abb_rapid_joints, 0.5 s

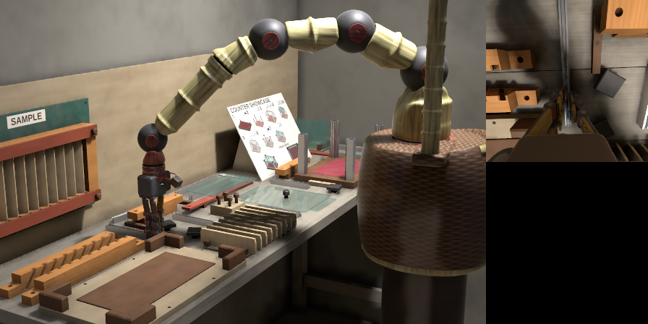R joints -28 62 22 51 0 44 33, 698 350 871, 0 0 -100, -10 -100 0, 13. Torso joints 397. Base. Camera -314 1939 1556, 41 -88 -25, -91 -42 -1
MoveAbsJ [-27.5,61.5,22.2,51.2,0.3,44.5,33.0], vmax, fine, tool0;
g_MoveTo 12.9;
Set_torso [396.6];
Set_base [0.0,0.0,0.0];

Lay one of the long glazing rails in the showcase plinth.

MoveAbsJ [-27.4,57.5,22.6,53.8,0.3,45.5,32.9], vmax, fine, tool0;
g_MoveTo 0.0;
